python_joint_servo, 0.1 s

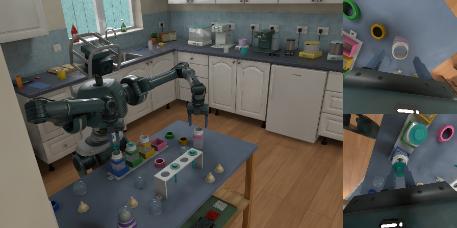R joints 132 44 -110 137 -62 77 -48, 279 -139 174, 0 0 -100, 74 67 0, 22. L joints 118 55 -115 100 105 -86 -26, 464 292 143, -1 0 -100, 92 40 -1, 78. Torso joints 374. Base. Camera 1285 -835 867, -61 67 -42, 76 65 -6
right.servo_j([2.304, 0.762, -1.925, 2.386, -1.083, 1.339, -0.840])
right.gripper.move(0.022)
left.servo_j([2.052, 0.959, -2.015, 1.738, 1.836, -1.493, -0.457])
left.gripper.move(0.078)
torso.move(0.374)
base.move(0.000, 0.000, 0.000)

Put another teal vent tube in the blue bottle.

right.servo_j([2.292, 0.760, -1.934, 2.394, -1.104, 1.328, -0.831])
right.gripper.move(0.018)
left.servo_j([2.053, 0.958, -2.014, 1.737, 1.837, -1.494, -0.457])
